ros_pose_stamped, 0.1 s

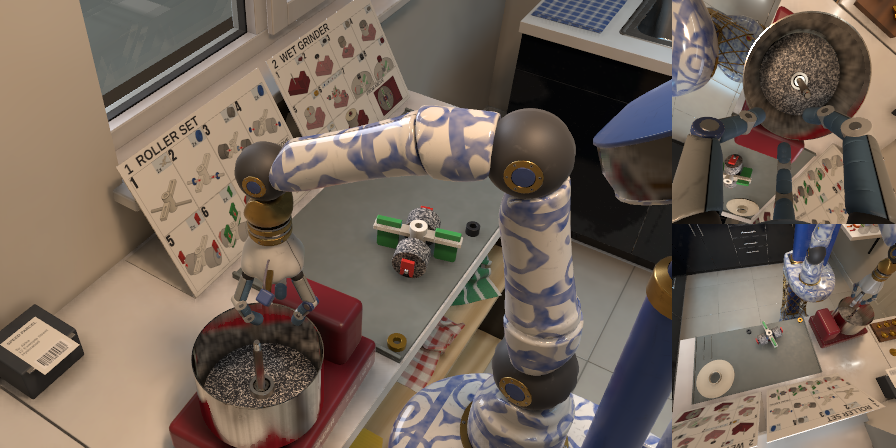R 419 93 1130, -4 1 -100, 100 1 -4, 49, tips 0 -33 146, 28 17 146, -28 16 146. Base. Camera -41 657 1961, 40 -62 -67, -84 -55 1
pose: {position: {x: 0.4194, y: 0.0930, z: 1.1296}, orientation: {x: -0.702, y: -0.712, z: 0.010, w: 0.018}}
gripper: {position: 0.0493}
thumb: {thumb_x: 0.0000, thumb_y: -0.0325, thumb_z: 0.1462}
index: {index_x: 0.0285, index_y: 0.0165, index_z: 0.1463}
middle: {middle_x: -0.0281, middle_y: 0.0164, middle_z: 0.1463}
base: {forward: 0.0000, left: 0.0000, turn_left: 0.000}

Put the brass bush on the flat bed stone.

pose: {position: {x: 0.3995, y: 0.0431, z: 1.1303}, orientation: {x: -0.735, y: -0.677, z: 0.010, w: 0.015}}
gripper: {position: 0.0496}
thumb: {thumb_x: 0.0000, thumb_y: -0.0322, thumb_z: 0.1463}
index: {index_x: 0.0279, index_y: 0.0162, index_z: 0.1466}
middle: {middle_x: -0.0282, middle_y: 0.0164, middle_z: 0.1462}
base: {forward: 0.0001, left: 0.0001, turn_left: 0.000}
